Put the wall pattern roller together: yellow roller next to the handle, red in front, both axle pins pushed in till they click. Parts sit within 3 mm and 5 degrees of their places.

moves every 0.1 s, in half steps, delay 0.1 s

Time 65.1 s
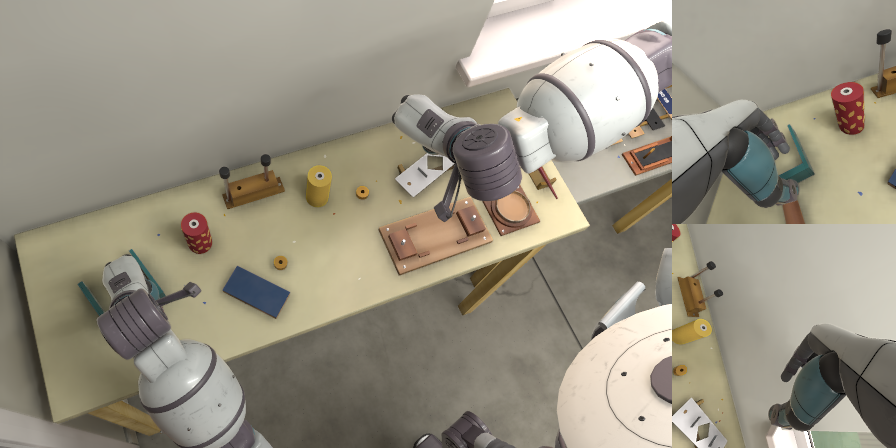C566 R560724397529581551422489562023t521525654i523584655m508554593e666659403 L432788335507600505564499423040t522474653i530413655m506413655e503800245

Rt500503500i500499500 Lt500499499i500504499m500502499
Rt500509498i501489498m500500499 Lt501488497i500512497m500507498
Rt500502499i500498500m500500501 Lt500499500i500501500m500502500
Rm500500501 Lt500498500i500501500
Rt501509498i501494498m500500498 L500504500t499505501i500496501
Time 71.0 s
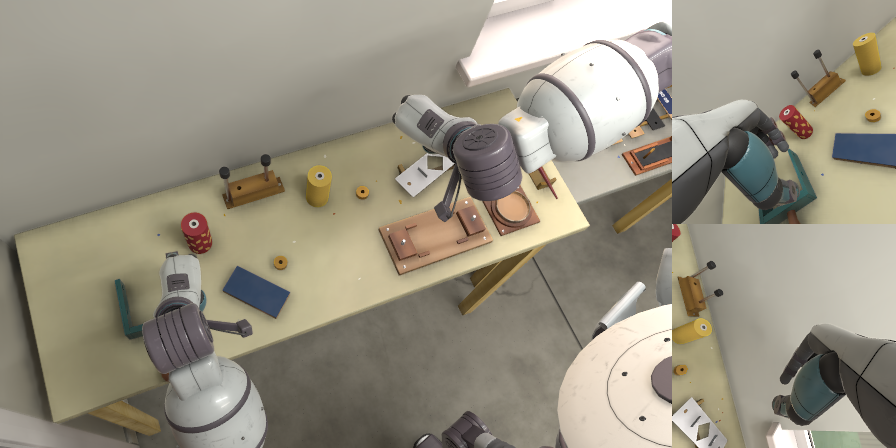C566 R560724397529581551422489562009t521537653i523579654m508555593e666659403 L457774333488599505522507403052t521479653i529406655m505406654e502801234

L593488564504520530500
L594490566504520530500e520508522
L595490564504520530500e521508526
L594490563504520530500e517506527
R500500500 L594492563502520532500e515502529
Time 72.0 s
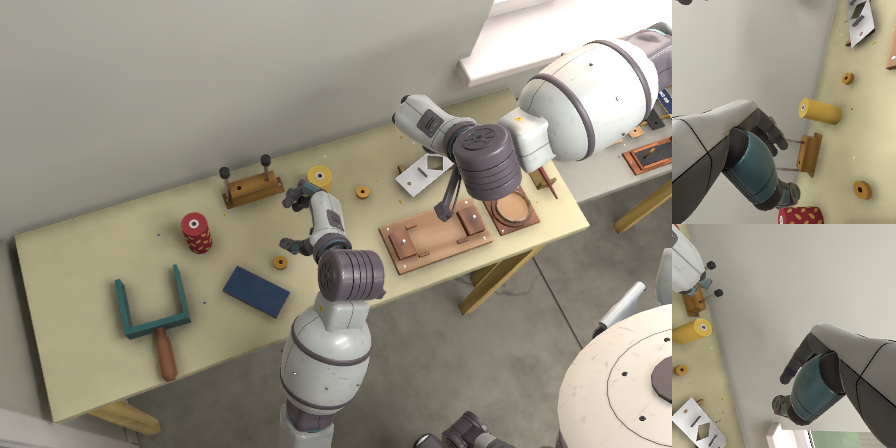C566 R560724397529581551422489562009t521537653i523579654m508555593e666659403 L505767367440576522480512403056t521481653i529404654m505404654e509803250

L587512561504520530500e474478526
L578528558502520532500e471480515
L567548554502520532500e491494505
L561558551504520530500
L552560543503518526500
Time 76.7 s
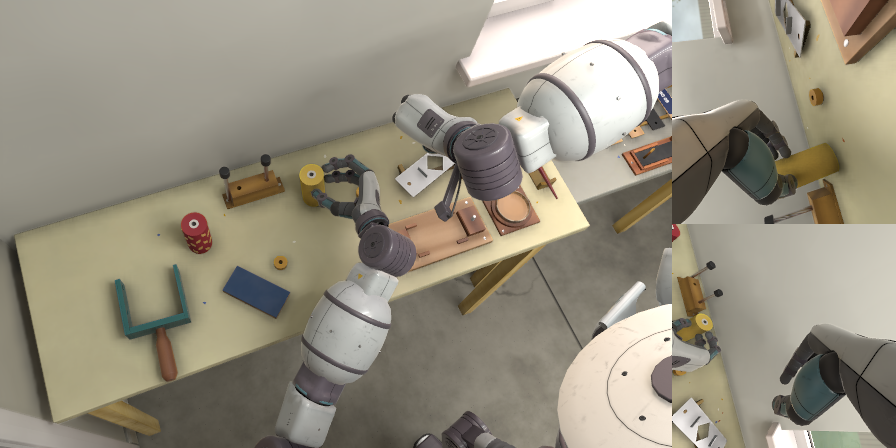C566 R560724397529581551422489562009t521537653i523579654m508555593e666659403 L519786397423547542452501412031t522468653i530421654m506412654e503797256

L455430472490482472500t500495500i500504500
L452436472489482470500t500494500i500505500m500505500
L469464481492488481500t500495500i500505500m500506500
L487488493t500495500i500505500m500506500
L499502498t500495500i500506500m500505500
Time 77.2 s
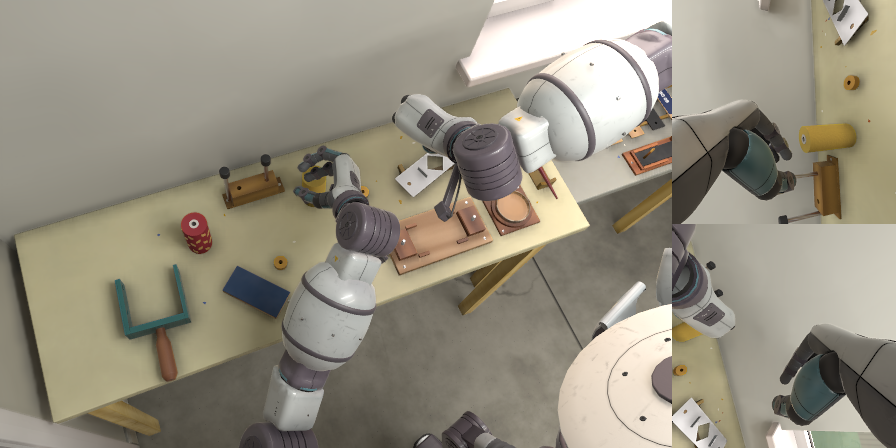C566 R560724397529581551422489562009t521537653i523579654m508555593e666659403 L508771390431567528465503406020t521463653i530426655m506418655e499792263

Lt500495500i500506500m500506500
R500500500 L500500500500500500500t500495500i500506500m500506500
Lt500495500i500505500m500506500
Lt500495500m500506500
Lt500495500m500506500
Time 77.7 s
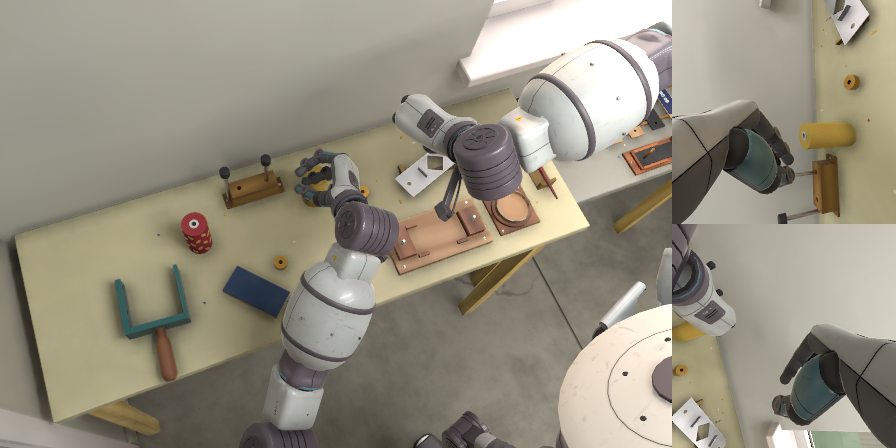C566 R560724397529581551422489562009t521537653i523579654m508555593e666659403 L508771390431567527466503406003t522455654i530434655m506428655e499792263

Lt500495500m500506500
Lt500496499i500503499m500502499
Lt500491497i499506497m500503498
Lt500495498i500503498m500501499
hold
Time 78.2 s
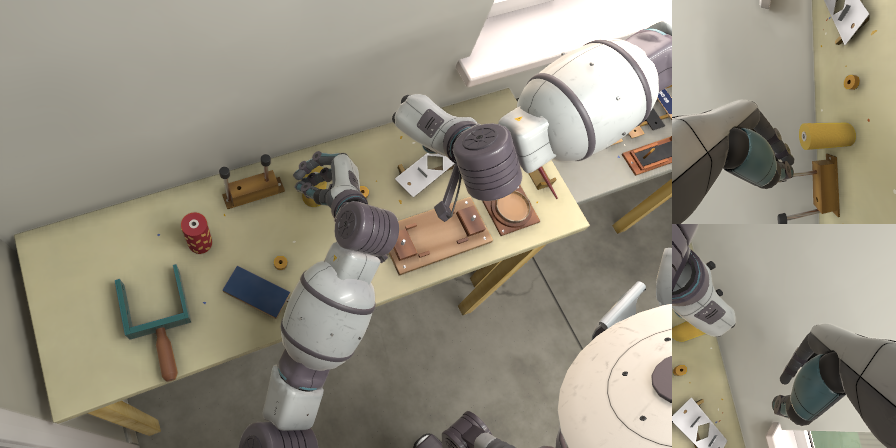C566 R560724397529581551422489562009t521537653i523579654m508555593e666659403 L508771390431567527466503406000t521450653i530436655m506435654e499792263

Li500503499
hold
hold
hold
Lt500498499i500503499
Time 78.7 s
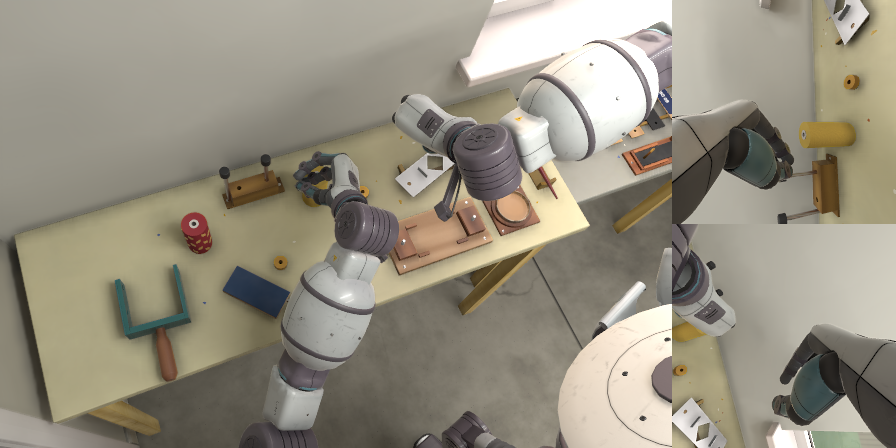C566 R560724397529581551422489562009t521537653i523579654m508555593e666659403 L508771390431567527466503406000t521449653i530435655m506435654e499792263

hold
hold
hold
hold
hold
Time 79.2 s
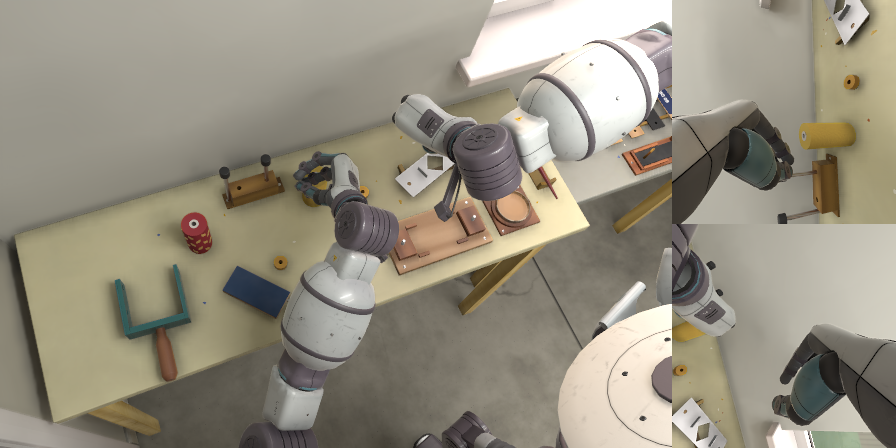C566 R560724397529581551422489562009t521537653i523579654m508555593e666659403 L508771390431567527466503406000t521450653i530435655m506435654e499792263

hold
Lt501497499i499503499
hold
hold
L508504501501502504500t500502500i500498500m500495501
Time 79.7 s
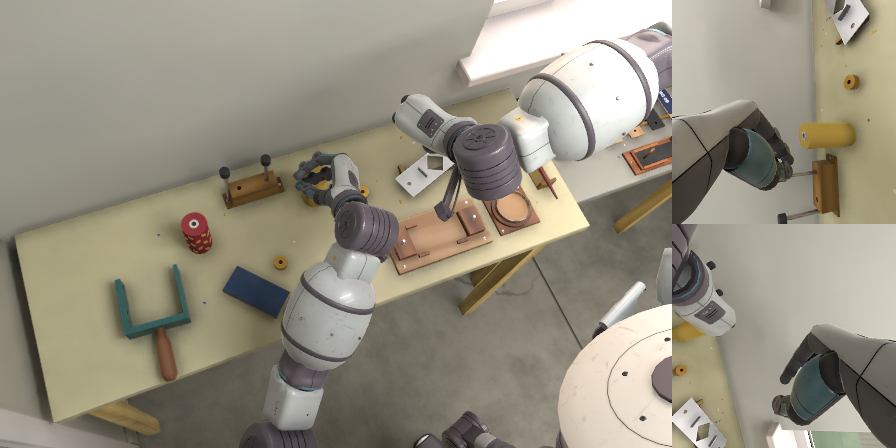C566 R560724397529581551422489562009t521537653i523579654m508555593e666659403 L508771390431567527466503406000t521450653i529435655m506435654e499792263

L520508499503504507500t500516502i501484502m500483502
L537512501506508513500t501525501i500477501m500475501
L557512503505510519500t500526500i500478499m500481499
L573516505507512525500t500517499i500483498m500484499
L583520505509514527500i500490499
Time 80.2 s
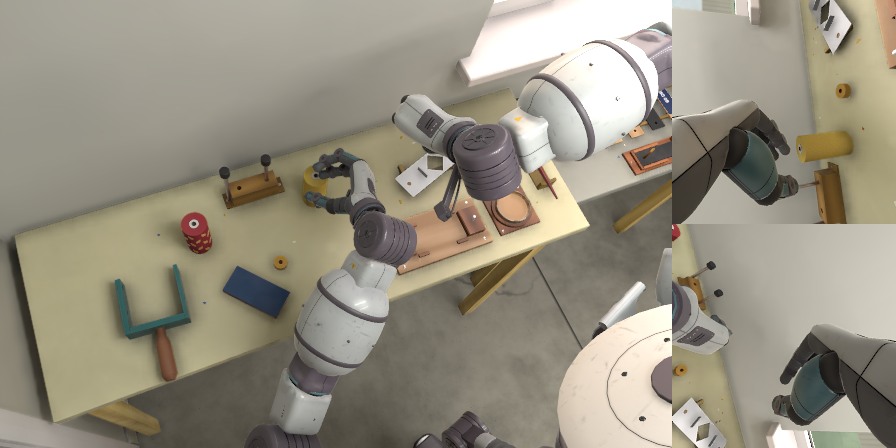C566 R560724397529581551422489562009t521537653i523579654m508555593e666659403 L517773390426558534460502408043t521475654i530412655m506411654e501794262

L572532504508514522500
L548544502505510516500m500499500
L527546501503506510500
L514538502502504506500
L506522501
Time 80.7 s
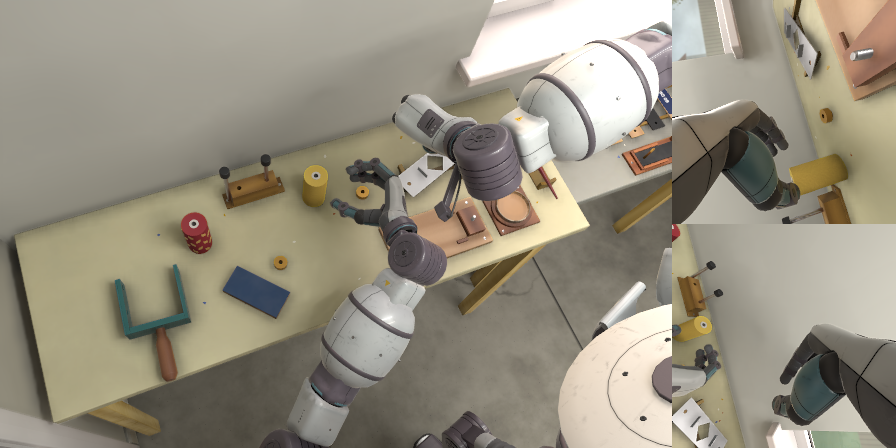C566 R560724397529581551422489562009t521537653i523579654m508555593e666659403 L531782391421543543452500412055t521480653i530404654m505404654e506798258

L503510500
hold
L500500500
hold
L494504502
L485514507501500502500
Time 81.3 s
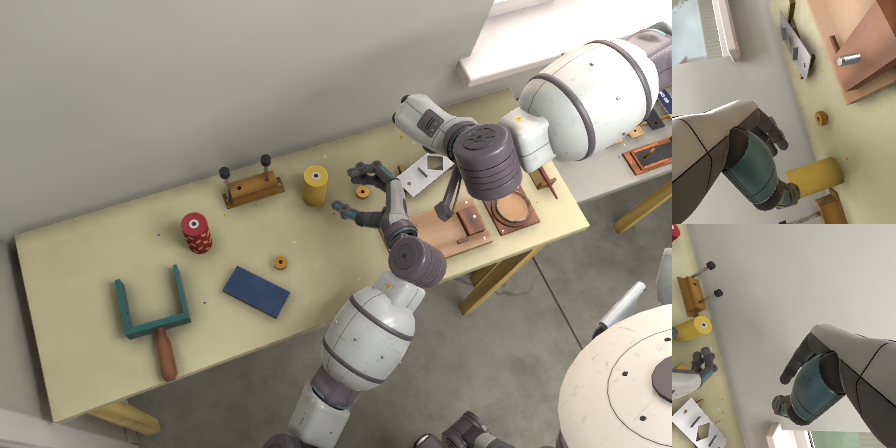C566 R560724397529581551422489562009t521537653i523579654m508555593e666659403 L532784392421543544451500413055t521480653i530404654m505404654e507799256

L476522512
L471528515
L470530517
L470530517e484492493
L471526515
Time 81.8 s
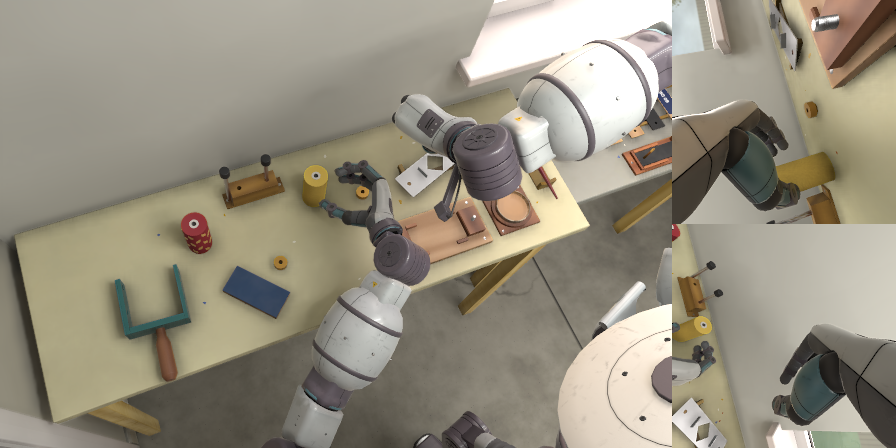C566 R560724397529581551422489562009t521537653i523579654m508555593e666659403 L525791395421542544452500413055t521480653i530404654m505404654e505799254

L471524515
L477522513
L483516511
L489508506
hold
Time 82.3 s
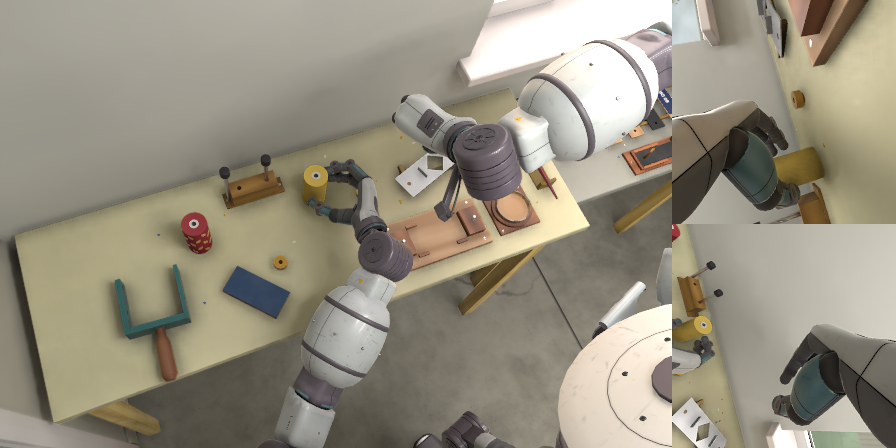C566 R560724397529581551422489562009t521537653i523579654m508555593e666659403 L519796399421542544451500413055t521480653i530404654m505404654e503798253

L500500500
hold
Lt500499500
Lt500495500i500504500m500504500
Lt500495500i500505500m500505500
Lt500495500m500505500
Lt500496500i500505500m500505500
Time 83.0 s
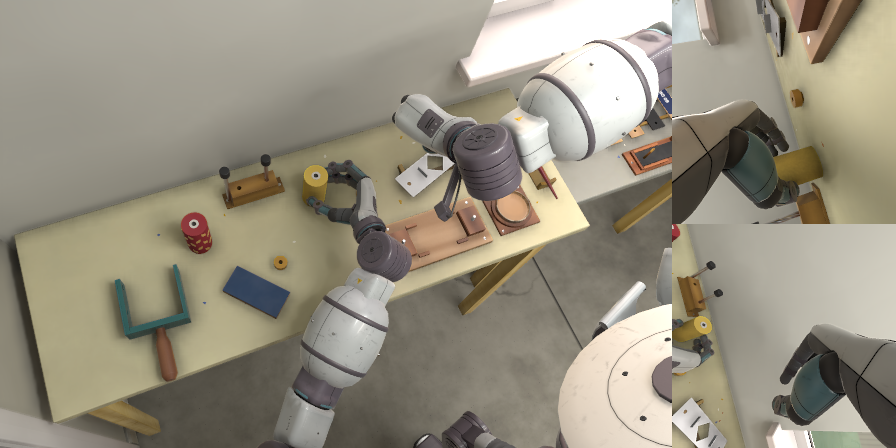C566 R560724397529581551422489562009t521537653i523579654m508555593e666659403 L519797399421542544451500413047t521476653i530408654m506408654e502797253

Lt500501500i500504500m500501500
Li500504500m500499500
Li500504500
Li500505500
Li500505500
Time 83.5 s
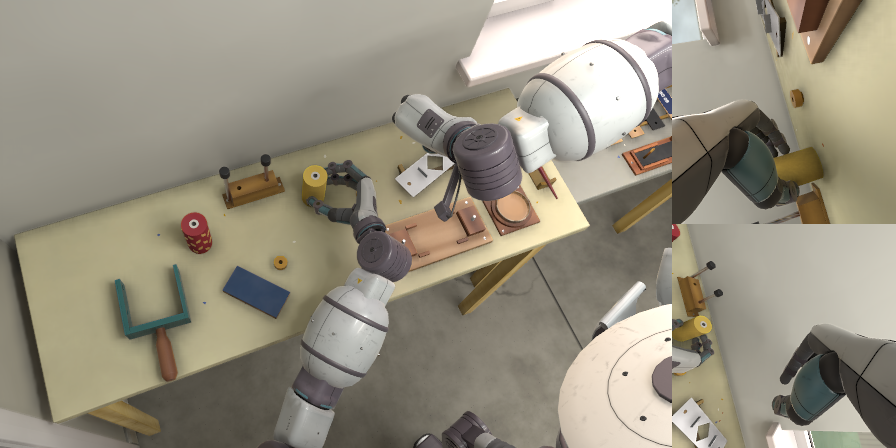C566 R560724397529581551422489562009t521537653i523579654m508555593e666659403 L519797399421542544451500413045t521477653i530414655m505408655e502797253

Lt500498500i500501500
Lt501492499i500502499m500503499
Li500502499
hold
Lt500497500i500502500m500502500
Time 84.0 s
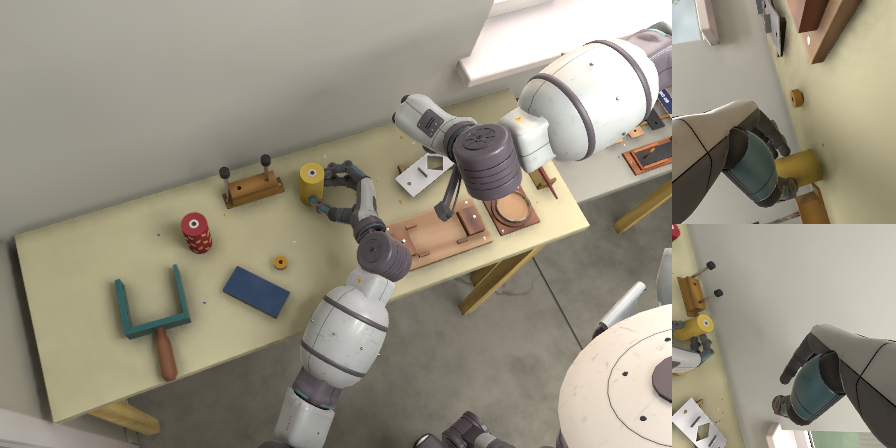C566 R560724397529581551422489562009t521537653i523579654m508555593e666659403 L519797399421542544451500413037t522472653i530418654m505411654e502797253

Li500503500
Lt500497500
Li500503500m500502500
Lt499500500i500499500m500501500
Lt500503500i500493500m500498500
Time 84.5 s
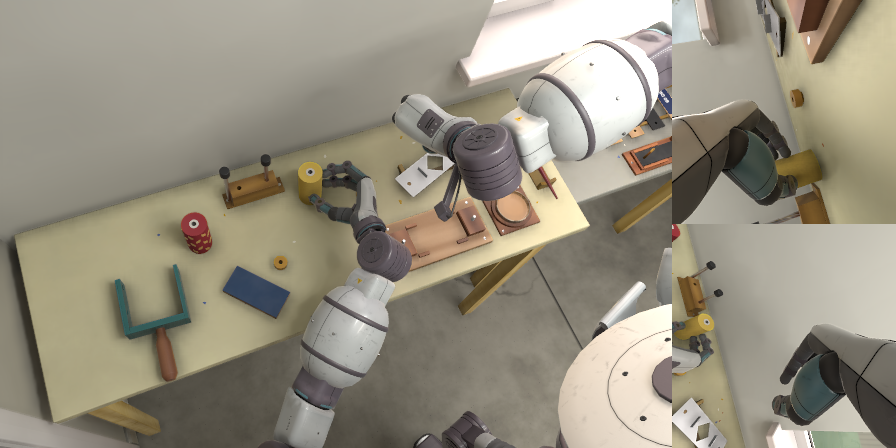C566 R560724397529581551422489562009t521537653i523579654m508555593e666659403 L519797399421542544451500413031t522469653i530421654m506413654e502797253

Lt500504500i500492500m500496500
Lt500507501i500490501m500493501
Lt500509501i500490501m500491501
Lt500510500i500489500m500491500
hold
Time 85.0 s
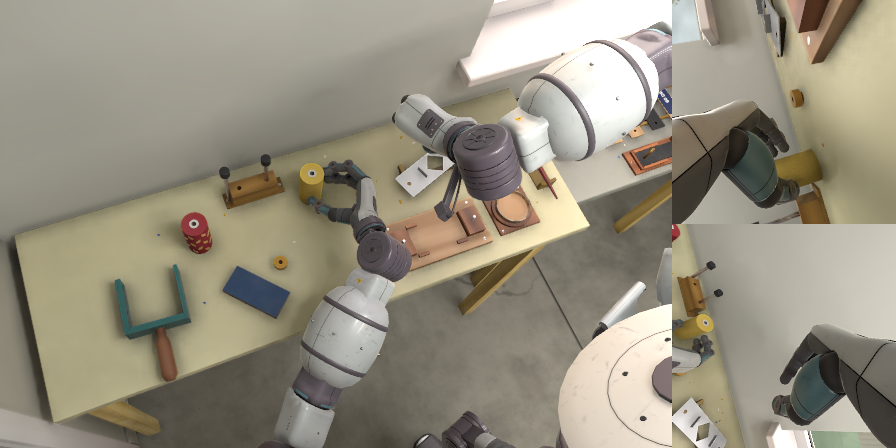C566 R560724397529581551422489562009t521537653i523579654m508555593e666659403 L519797399421542544451500413051t522478654i530407655m505404655e502797253

Lt500503500m500499500
Li500499500
hold
hold
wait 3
L496500501
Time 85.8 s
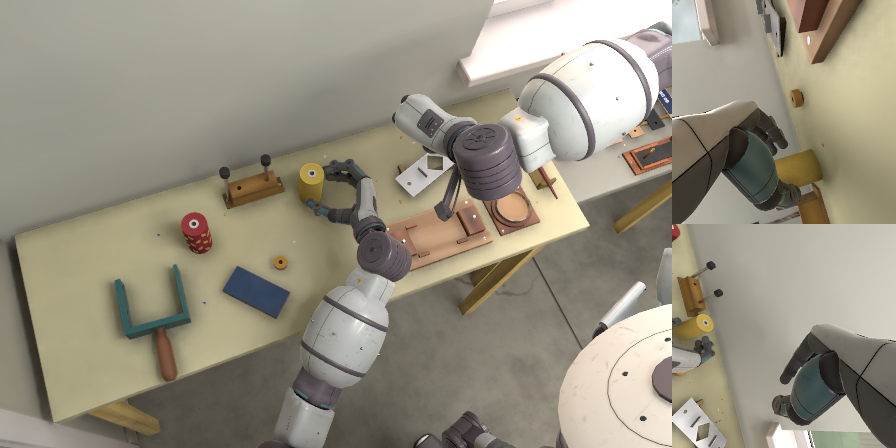C566 R560724397529581551422489562009t521537653i523579654m508555593e666659403 L519797399421542544451500413060t522482653i530402654m505402654e502797253

L490500503
L487500506
L487500506
hold
hold
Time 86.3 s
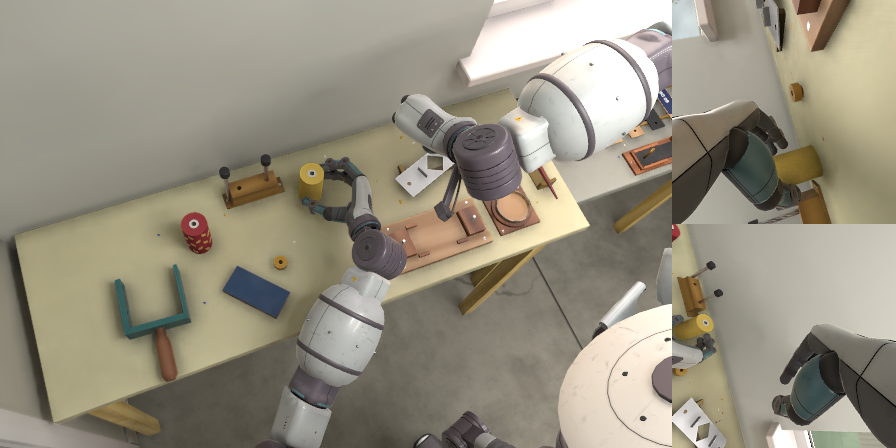C566 R560724397529581551422489562009t521537653i523579654m508555593e666659403 L516796400421542544451500413060t522482653i530402654m505402654e501797253

L500502500
hold
Lt500499500m500501500
L498500501t500495500i500504500m500504500
L497500505t500495500i500505500m500505500
Lt500495500i500505500m500505500
Lt500496500i500505500m500505500
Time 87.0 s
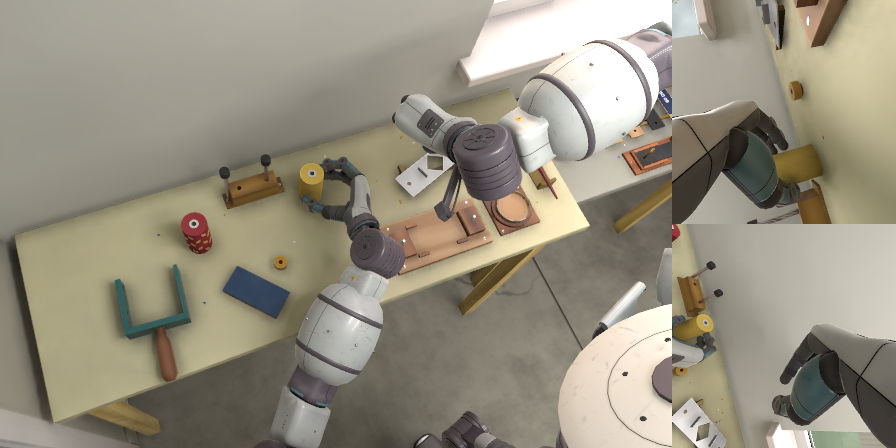C566 R560724397529581551422489562009t521537653i523579654m508555593e666659403 L515797400421542544451500413052t522478653i530405654m505406654e501797254

Lt500496500i500505500m500505500
L500500500500502500500t500501500i500505500m501500500
Li500505500m500499500
Lt500495499i500501500m500502499
Lt500488498i500503499m500504499
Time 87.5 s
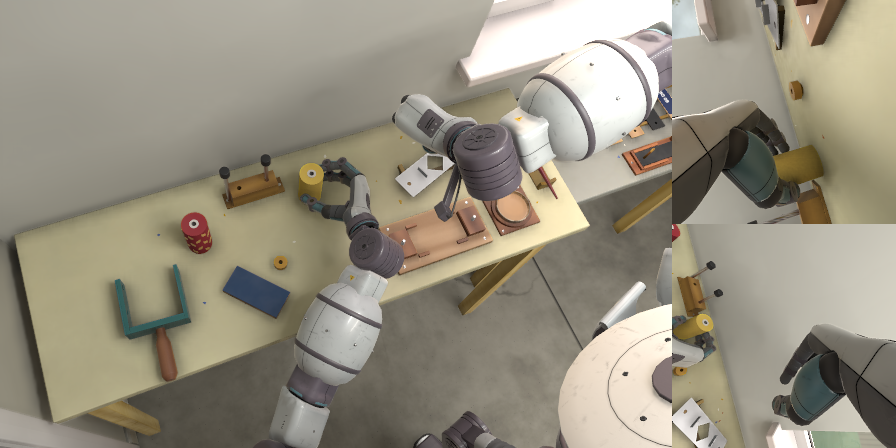C566 R560724397529581551422489562009t521537653i523579654m508555593e666659403 L515797400421542545451500413048t522479654i530412655m506408655e501796254

Lt501483497i500506498m500506498
L500490500i500508499m500506499
L500474500i500508499
L496458498499498496500
L491448492497496493500
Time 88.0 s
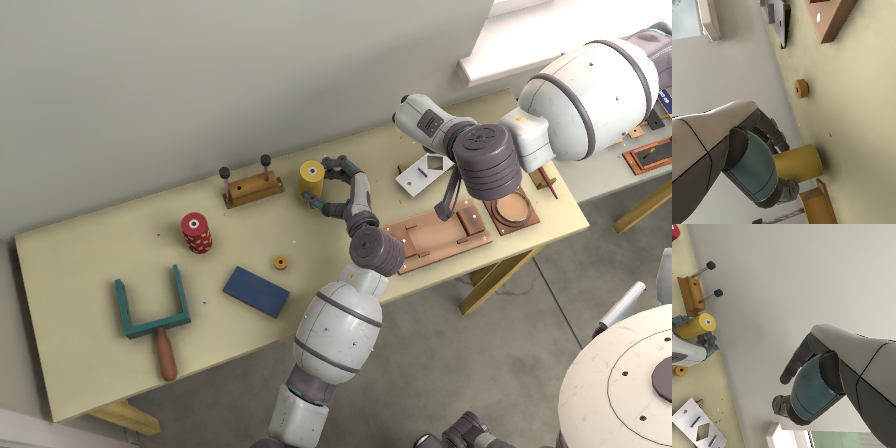C566 R560724397529581551422489562009t521537653i523579654m508555593e666659403 L515793400421542545451500413044t522475653i530411655m506409655e500796254

L480436485494490487500
L468430479492486478500e483478527
L461428475490482472500e481476528
L455428470489480470500
R490504498502498499500 L452438466489480470500
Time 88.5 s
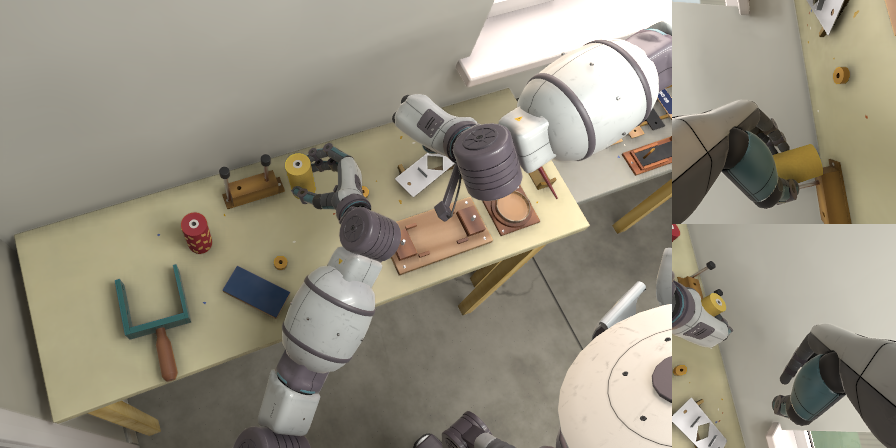C566 R560724397529581551422489562009t521537653i523579654m508555593e666659403 L508776395426559533461502408044t522475653i530411655m505409655e496791260

R476510496503496497500 L448448465489480470500
R457518491506494498500 L441464462489480470500
R439524488507494497500 L437476461488480469500
R422528486511492494500e396486504 L434486456488480469500
R409528483512490493500e385484500 L432492454489480470500
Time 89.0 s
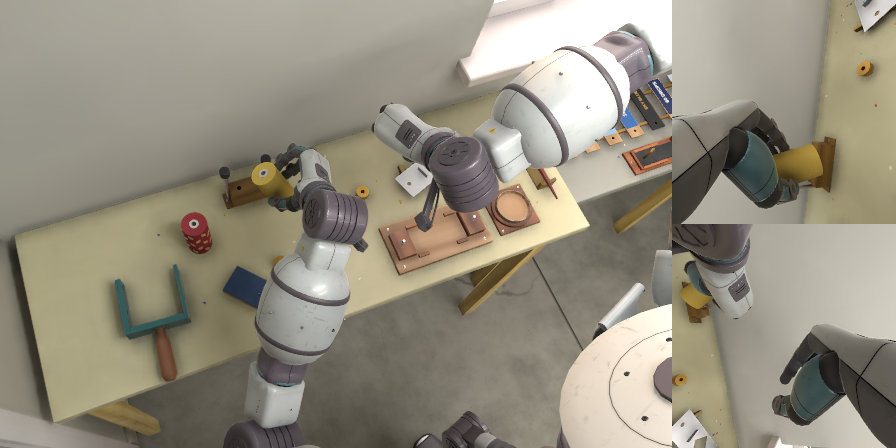C566 R550728396529577556419488558009t521537653i523579654m508555593e655658405 L494767384441580514478501402044t522475653i530411655m505409655e493786264

R401526479512488496500e380492494 L432498454489480470500
R398524479512488496500e383498492 L432498454489480470500
R398522482512488496500e386502486 L434496453489480470500
R398520482510490497500e388504479 L434496453489480470500
R397522480510490497500e393504476 L435500455489480470500
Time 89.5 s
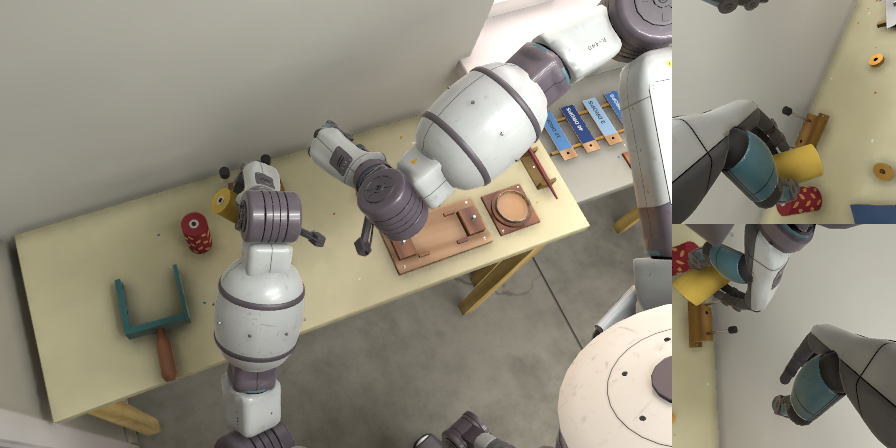C566 R523734391527569567414487549009t521537653i523579654m508555593e623656403 L477766371465594497496495400044t522475653i530411655m505409655e489784262

R397520480509490495500e397504470 L431498456489480470500
R397518480509488495500e402510468 L431498453489480470500e477482488
R398520482510488497500e407516467 L433502451489480470500e456472471
R401522482512488496500e410518465 L432500454490482472500e439458456
R401526482510490497500e413520462 L430498454490482472500e435448447
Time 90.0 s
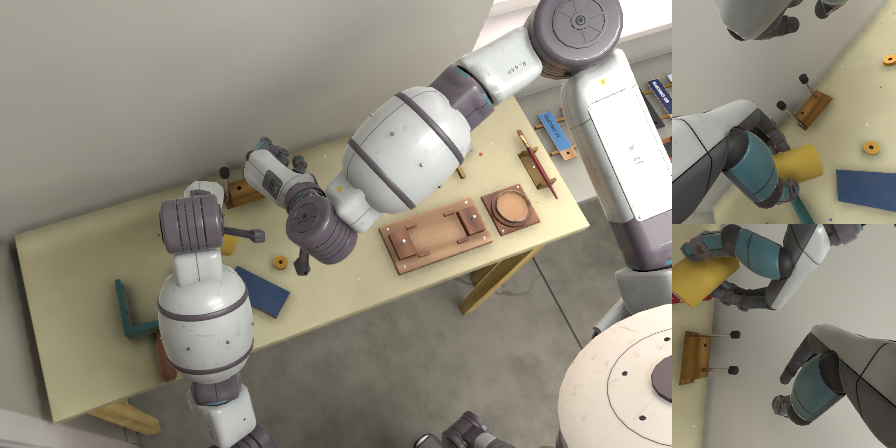C566 R496740386524561575409487540009t521537653i523579654m508555593e595658394 L461767358494598484511484402044t522475653i530411655m505409655e483780258

R408536484510490497500e419528463 L431504453489480470500e439448444
R416548485510490497500e429548472 L434510453491480469500e444452443
R429562488507490497500e443578487 L439524456491480469500e452458441
R438574491507490497500e449580487 L442536460489482470500e460460440
R451572493507492499500e456566484 L444550463490482472500e469466445
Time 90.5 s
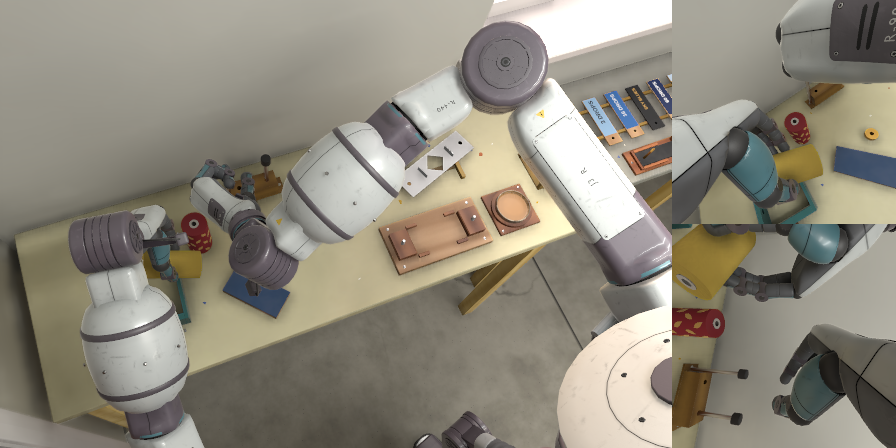C566 R473752382521554582406489532009t521537653i523579654m508555593e574670386 L445770345524594475522470407044t522475653i530411655m505409655e468767243

R461562493507494499500e471572493 L446560464492480471500e486486460
R473546496504494499500e486566501 L455562467493482475500
R482534499 L463556473494486479500
R491516502503498500500 L475540482496490485500
L484530487497494490500
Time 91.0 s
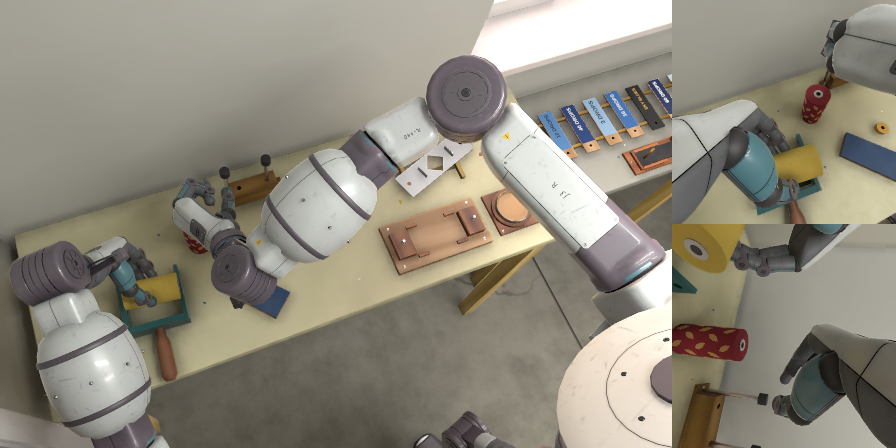C566 R464764381518550585404488527009t521537653i523579654m508555593e566686384 L433784336549583474527457414044t522475653i530411655m505409655e464764235

L491516492496496495500
R500498500
L500500500
hold
hold
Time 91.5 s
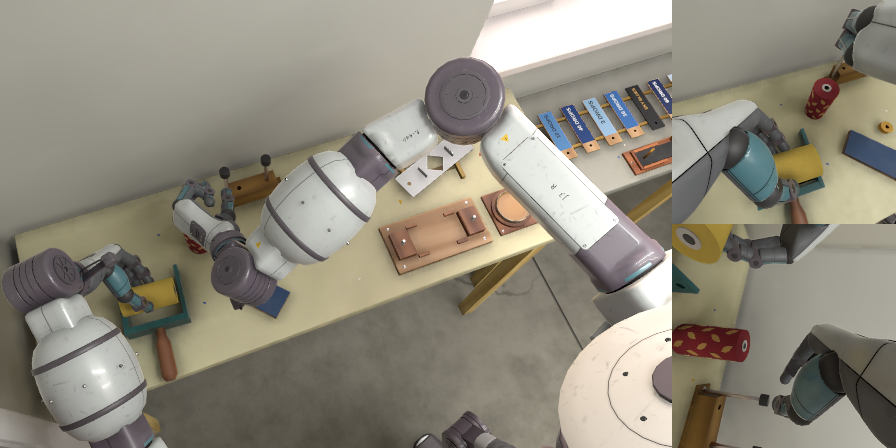C566 R464765381518549585404488527009t521537653i523579654m508555593e566687383 L432787335553581474527455415044t522475653i530411655m505409655e464765235

R501508507
R503520516
R504532525e517534517 Lt500487498i500509498m501507498
R505540532500498500500e522554524
R506544533e522550521
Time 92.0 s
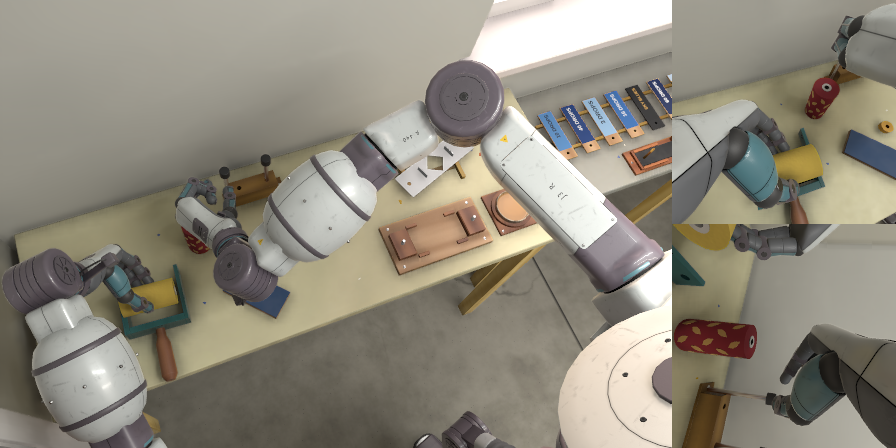C566 R465770385518550585404488527009t521537653i523579654m508555593e567690385 L432787335553581474528455415044t522475653i530411655m506409655e464765235

R508540532e516532513
R504534527e511518507
R506540526e513534510
R506532523e518540513
R505524519e518538513
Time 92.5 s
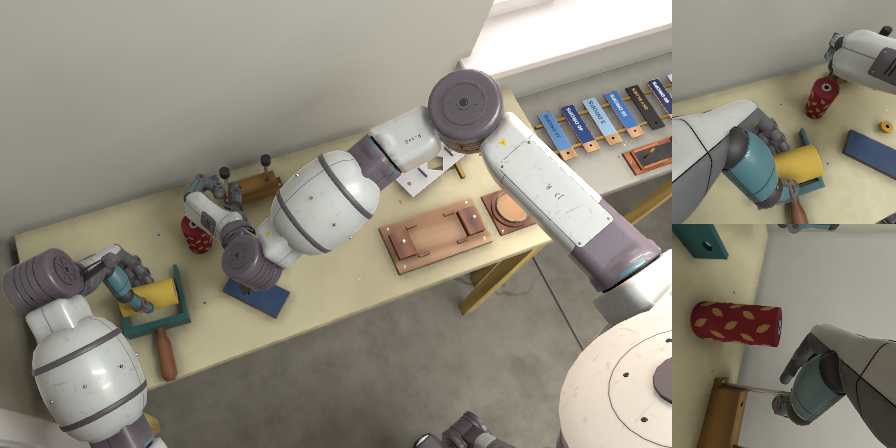C566 R466780393518549585404489526009t521537653i523579654m508555593e571700388 L432787335553581474527455415044t522475653i530411654m506409654e464765235

R503514513e512524508
hold
hold
hold
Ri500501500 Lt501486498
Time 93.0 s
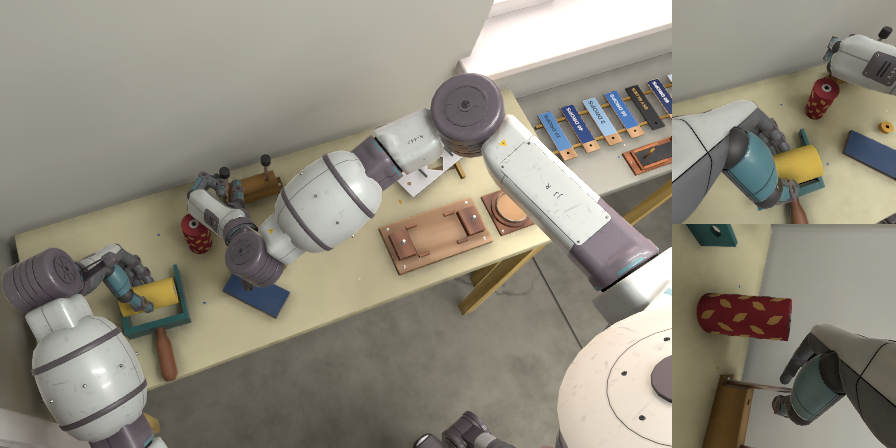C566 R467783395517549585404488526009t521537653i523579654m508555593e574706390 L432787335553581474528455415044t522475653i530411654m506409654e464765235

Rt500503500i500498500 Lt501484497i499509498m500507498
R500500500t500504500i500497500
hold
Rt500503500i500496500
Rt500503500
Rt500503500i501496500
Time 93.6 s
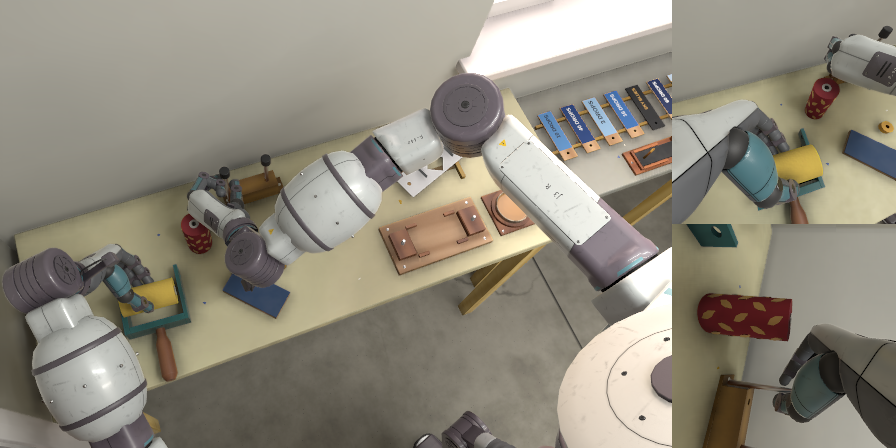C566 R467783395517549585404488526004t522541653i524575655m508555593e573706390 L432787335553581474527455415044t522475653i529411654m506409654e464765235

Rt500503500i501496500
Rt500503500
Rt500503500i500496500
Rt500503500i499500500
Rt500503499i500496499m500500499
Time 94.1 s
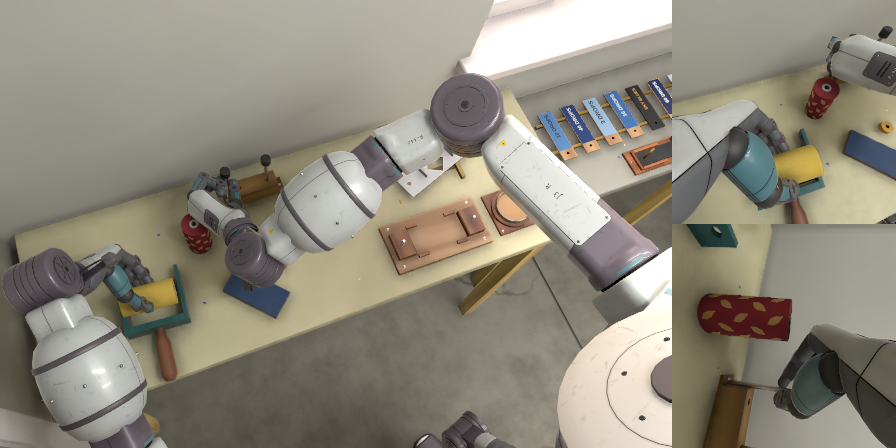C566 R467783395517549585404488526000t522545653i525571655m508555593e573706390 L432787335553581474527455415044t522475653i529411654m506409654e464765235

Rt501509497i502490496m500500496
Rt501514495i503484494
Rm500500496
R500488500t501515495m500500496
R498474501t501514495m500500496
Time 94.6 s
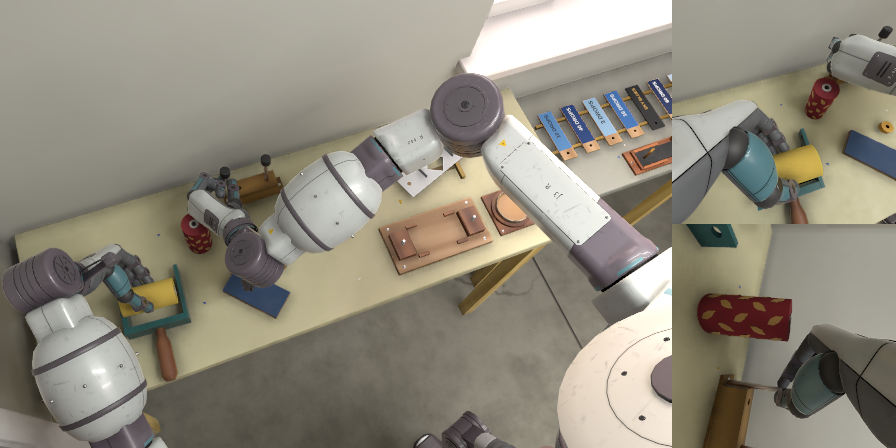C566 R467783395517549585404488526000t522546653i525569654m508555589e573706390 L432787335553581474527455415044t522475653i529411654m506409654e464765235

R497456503m500500496
R497444500m500500496e507464505
R497436500e505458503 L500500500
R496436501498502501500m501500496e509460505
R497438497494504505500e509470505
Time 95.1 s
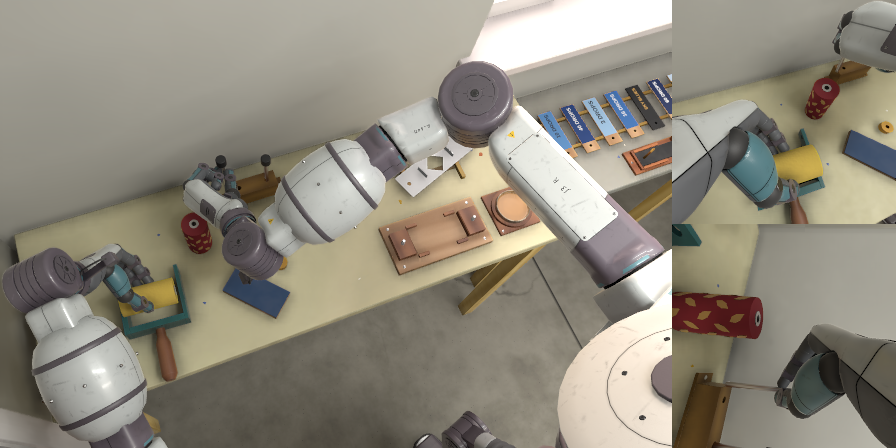C566 R466771395517549585404488526000t521547652i525569654m508555583e575699391 L432787335553581474527455415044t522475653i529411654m506409654e464765235

R500434490490508510500e515472509
R503426485484512515500t503513496m500501498e515474509
R506422482479514519500e515476509
R507422477478516523500e518480509
R507432474478518523500e513488507
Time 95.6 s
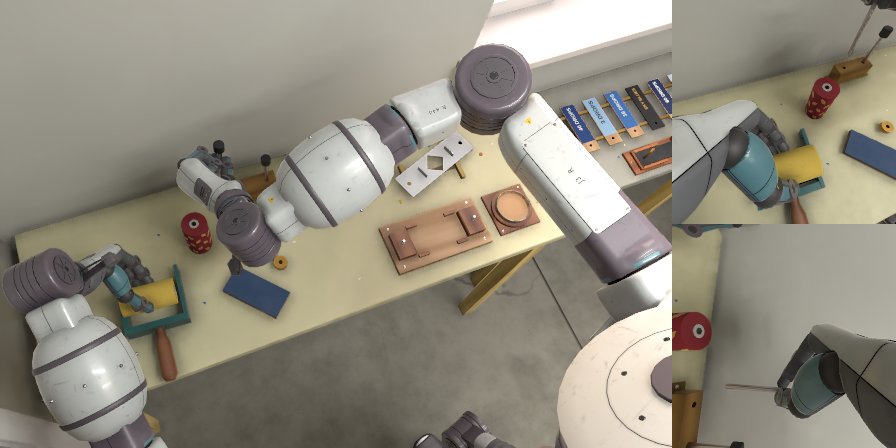C566 R466753392517561577408481535000t521547652i525569654m509556579e579691393 L432787335553581474527455415044t522475653i529411654m506409654e464765235

R509446472478518523500e511498507
R510464471478518523500e508506507
R509476470478518523500e507514505
R509488467478518523500e507522505
R512496464478518523500e507526505
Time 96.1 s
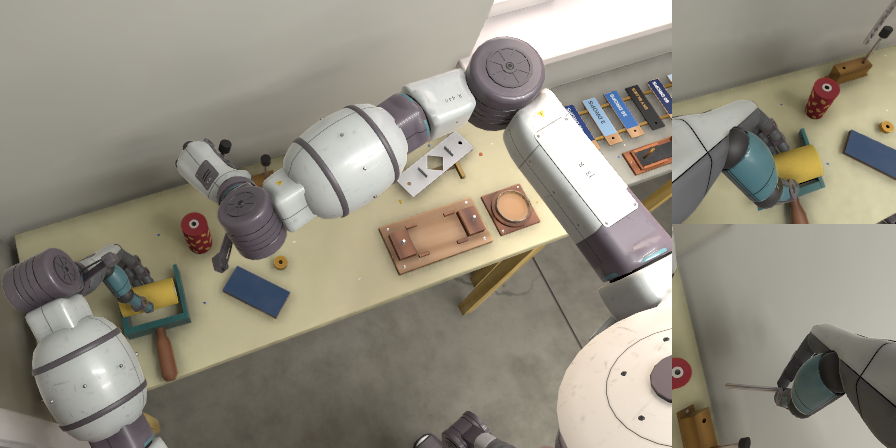C566 R469741384512579560421472554000t521547652i525569654m509556578e582691395 L432787335553581474527455415044t522475653i529411654m506409654e464765235

R512500464478516523500e507530505
R511498466478516523500e507530505
R512496467478518523500e507530505
R512500464476518522500e507534505
R512498464476518522500e504534502
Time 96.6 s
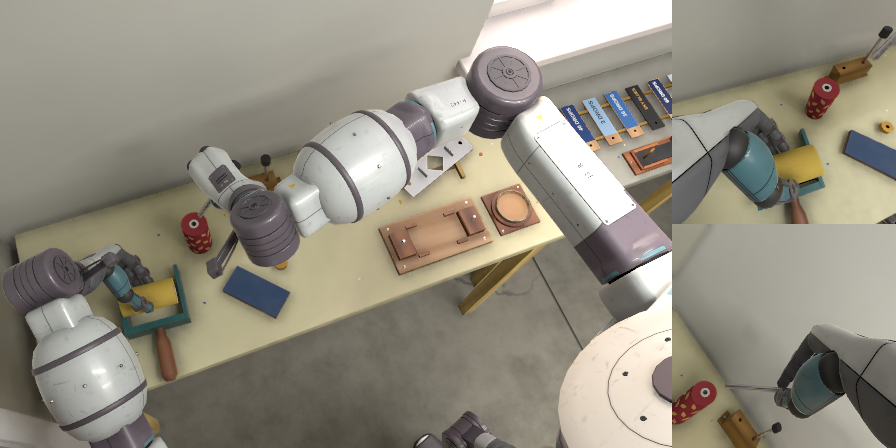C566 R471740373501592540437470572000t521547652i525569654m509556578e584699397 L432787335553581474527455415044t522475653i529411654m506409654e464765235

R512498464478516523500e508536504
R514498466478516523500e510538502
R514504466478518523500e508540501
R512506467478518523500e507542499
R512520467478516520500e507550499
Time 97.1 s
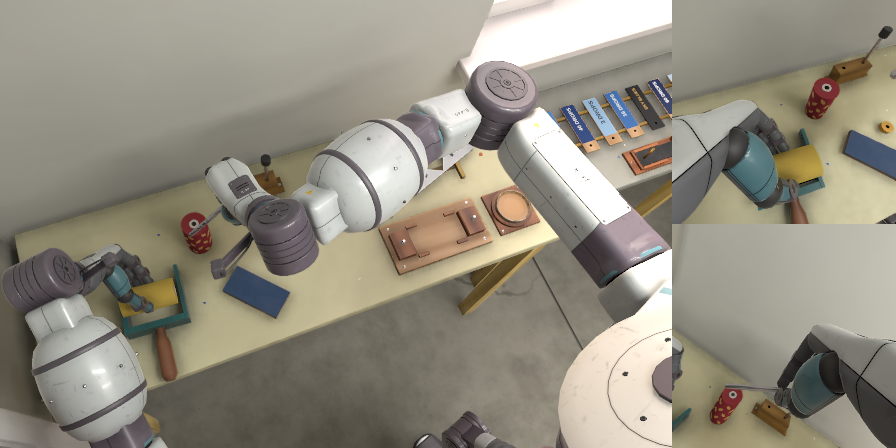C566 R474740363485597520456475586000t521547652i525569654m509556578e586709397 L432787335553581474528455415044t522475653i529411654m506409654e464764235

R512532470479514519500e512554498
R510544474481514518500e513558497
R510556477483512517500e517562496
R508574478484510515500e521570494
R508586481487510516500e522572492
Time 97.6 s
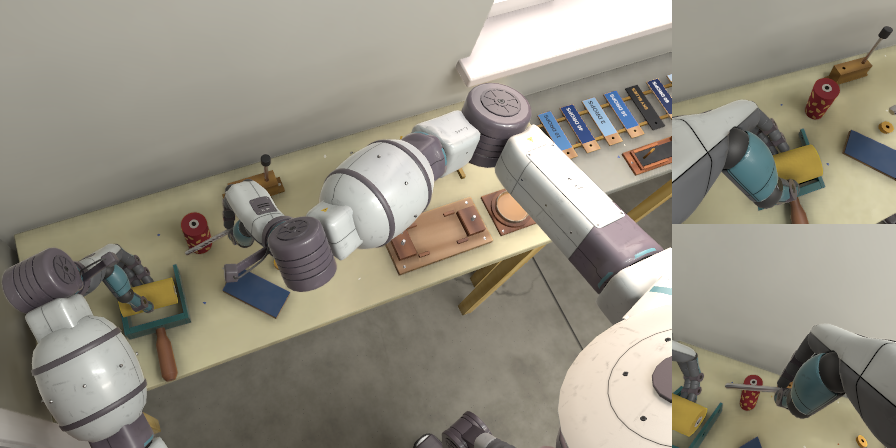C566 R476750355469595505472486595000t521547652i525569654m509556578e589724397 L432787335553581474527455415044t522475653i529411654m506409654e464765235

R507598484487510513500e527574491
R507606487487508513500e530576489
R506604488489508512500e531572485
R507606487489508512500e532572482
R506594488490508510500e529562482
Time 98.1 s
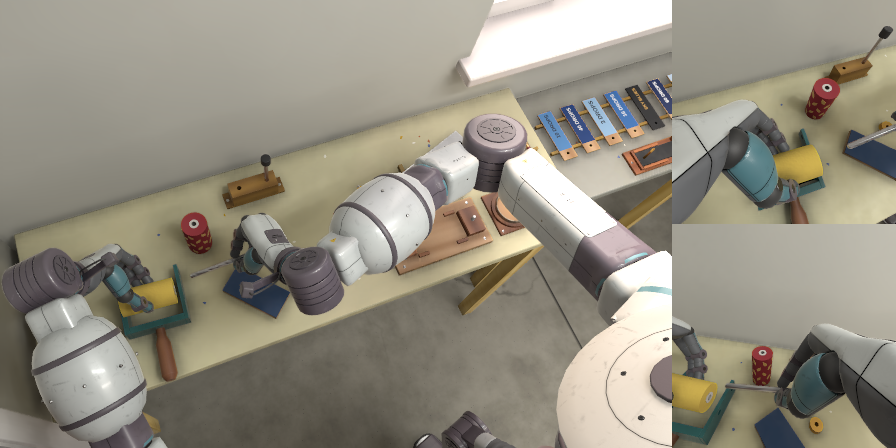C566 R478775350458591497481494598000t521547652i525569654m509556578e596744394 L432787335553581474528455415044t522475653i529411654m506409654e464765235

R505580491492506509500e526552484
R504558492493504508500t504514495e520536489
R503540495
R502520499497502503500
R502508499
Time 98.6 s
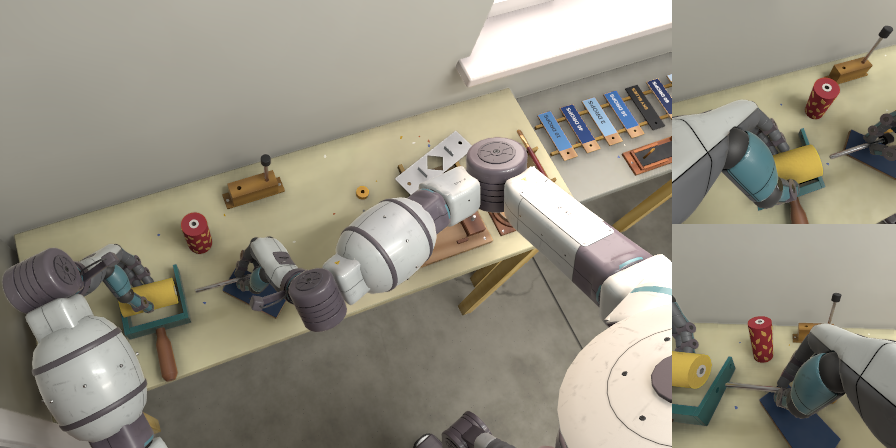C566 R478794348451587493486500599000t522547652i525569654m509556578e602756390 L432787335553581474527455415044t522475653i529411654m506409654e464765235

hold
hold
R492506499502500499500 L502510499502500499500
R486510498502500496500 L502520499502500496500
R485514497502500496500 L502524499502500496500
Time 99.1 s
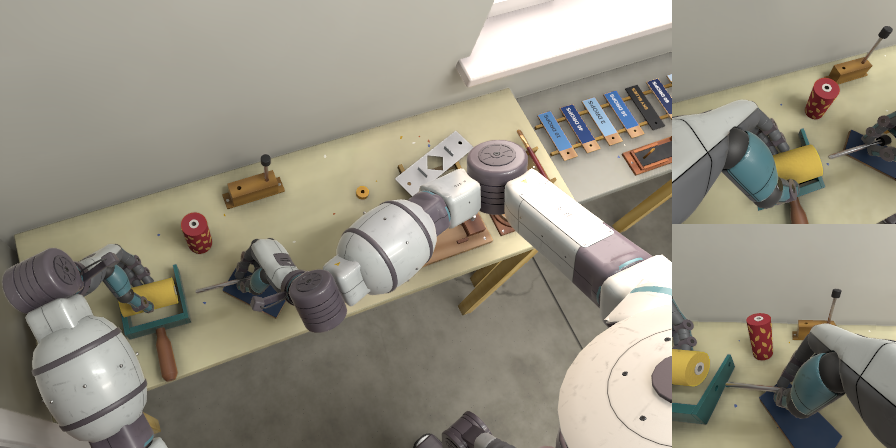C566 R478796348451587493487500599000t522547652i525569654m509556578e602757390 L432787335553581474527455415044t522475653i529411654m506409654e465765234

R483512495502500496500 L500520500
R485512497502500496500 L500522500
R486510498 L500526500
L500530500
L500530500
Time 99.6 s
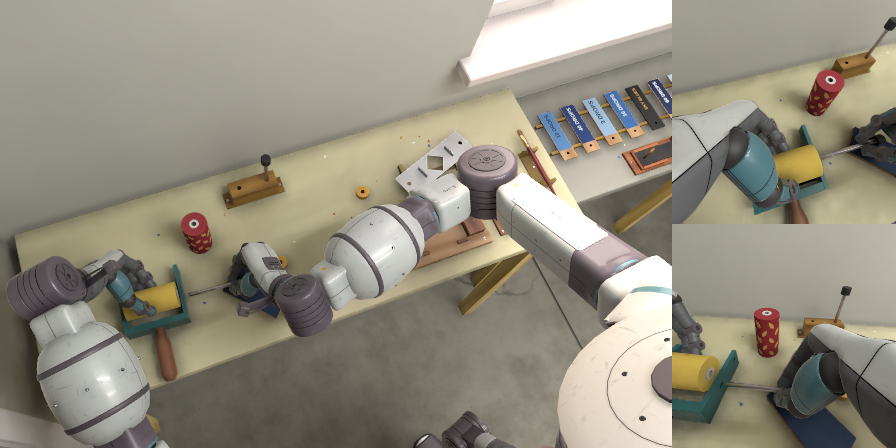C566 R474799347454589494487499599000t522547652i525569654m509556578e597758387 L432794335554580475527456414044t522475653i529411654m506409654e466767234

R500500500 L500528500
L501524502
L501514502
L500504500
hold
